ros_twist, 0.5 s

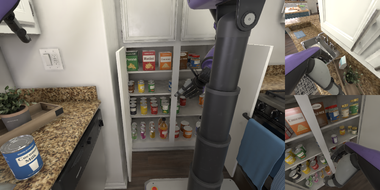R 18 -540 853, 59 -38 -71, -65 -75 -14, 95, tips 26 21 218, 37 143 220, 7 142 219, -22 143 213, -48 147 191. L 783 100 1281, 39 -47 -79, -40 -86 32, 168, tips 26 19 216, 37 -182 218, 7 -183 219, -22 -184 213, -49 -181 180. Camera 338 549 1301, 0 -92 -39, -100 1 -3

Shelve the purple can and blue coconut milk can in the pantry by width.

right_twist: {linear: {x: 0.183, y: 0.154, z: 0.035}, angular: {x: 0.08, y: -0.06, z: 0.42}}
right_gripper: {position: 0.101}
right_thumb: {thumb_x: 0.000, thumb_y: -0.006, thumb_z: 0.000}
right_index: {index_x: 0.000, index_y: 0.006, index_z: 0.000}
right_middle: {middle_x: 0.000, middle_y: 0.004, middle_z: 0.000}
right_ring: {ring_x: 0.000, ring_y: 0.008, ring_z: 0.000}
right_little: {little_x: 0.000, little_y: 0.005, little_z: 0.000}
left_twist: {linear: {x: 0.003, y: 0.000, z: -0.002}, angular: {x: 0.00, y: 0.00, z: 0.00}}
left_gripper: {position: 0.168}
left_thumb: {thumb_x: 0.000, thumb_y: 0.000, thumb_z: 0.000}
left_index: {index_x: 0.000, index_y: 0.000, index_z: 0.000}
left_middle: {middle_x: 0.000, middle_y: 0.000, middle_z: 0.000}
left_ring: {ring_x: 0.000, ring_y: 0.000, ring_z: 0.000}
left_little: {little_x: 0.000, little_y: 0.000, little_z: 0.000}
